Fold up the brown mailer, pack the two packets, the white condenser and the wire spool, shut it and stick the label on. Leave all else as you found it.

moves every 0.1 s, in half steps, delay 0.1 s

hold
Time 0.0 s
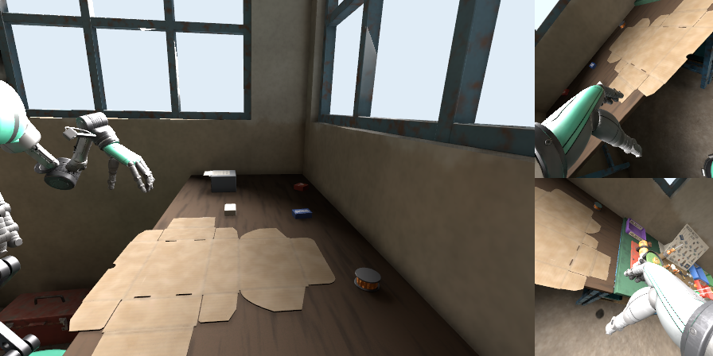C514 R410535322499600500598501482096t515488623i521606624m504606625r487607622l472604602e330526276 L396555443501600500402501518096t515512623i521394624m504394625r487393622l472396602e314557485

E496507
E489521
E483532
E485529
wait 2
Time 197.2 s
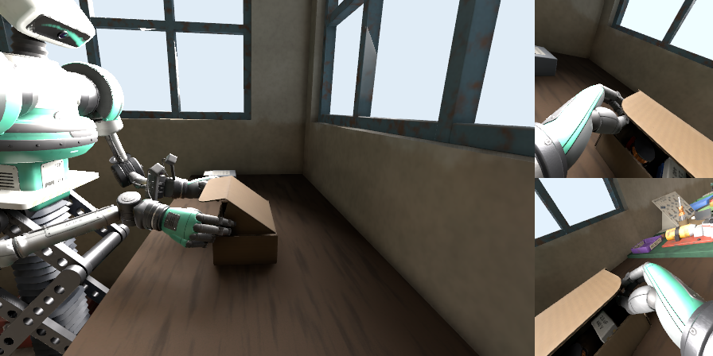C514 R479562389583538541550480416002t516539625i526560627m507553625r490543556l478542551e362557336 L477560441588538473464521409001t516453622i524434625m506440624r490457555l478458551e370556494

R498502502t499499499i500501499m500503500 L502506498i497520493
R482502497t499499499i500501499m500504500 L500504500
R466500490t499495499i499503499m500506500r500499501l500499501
R459498478500496506500t498488500i499507499m500511501r500499504 L500506502i498518494m501501500
R466492464499490512500t499484500i498512498m500515500l501498505e477470441
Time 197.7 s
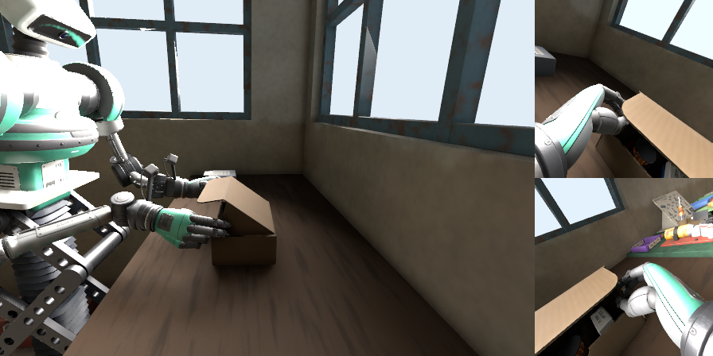C514 R475562388582540542552480417012t516535624i526565627m507559625r490542557l478541551e359556335 L477560441588539473463521410000t515454623i523437625m506441624r490457555l478458551e370556494

R484492453499480520500t499482500i498515498m500518500r500499507l501499504e498456414 L498506502
R503490448499472528500t500482500i498515499m500518500e523440395 Lt499480490i498516494m500499500
R512488453498468534500t500482500i499515500m500518500r500499505l500501503e546426392
R518488459498468536500t500482500i500515500m500518500r500500502l500500503e559414397
R522490467498468536500t500484500i500514500m500516500r500500502e567406409 Lt500481491i498515495m499506497
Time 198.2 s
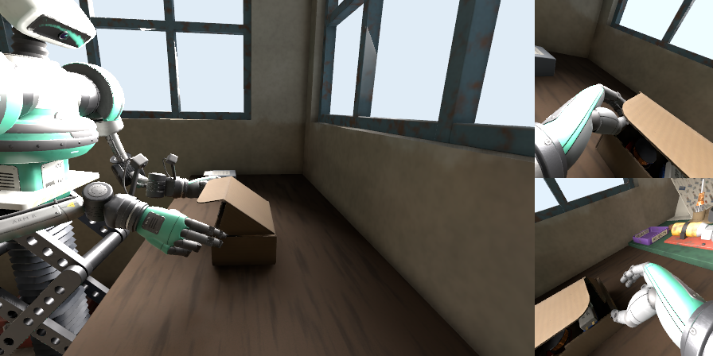C514 R472561377560557556571493430062t515509624i523587625m507585625r490540565l478540556e361543313 L477560441588539472462521410001t515455623i523437625m507440624r490457555l478458551e370556495

R528490471498470536500e570402426
R531490476498470536500l500500501e571410446
R535490480498470536500
R541492486500470536500 Lt500480490m500503498
R547490490500470536500
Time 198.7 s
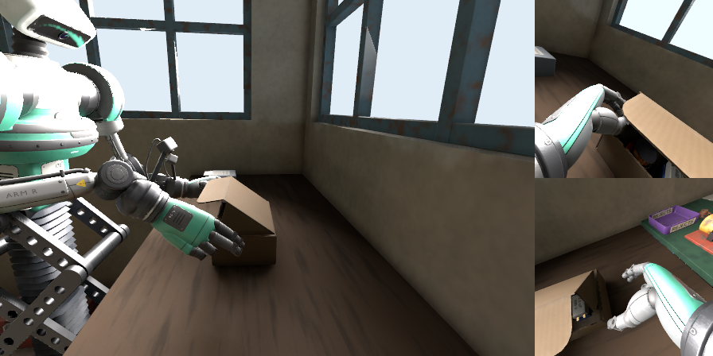C514 R478559370523571566586517452088t515495624i523598625m507598625r490541566l478540559e378521296 L477560441588539472462521410000t515455623i523438625m506442623r490457555l478458551e370556495

R550492499500468536500l501499501
R554490507500466534500
R557490515500466534500
R563492519498468534500
R571494524498468534500
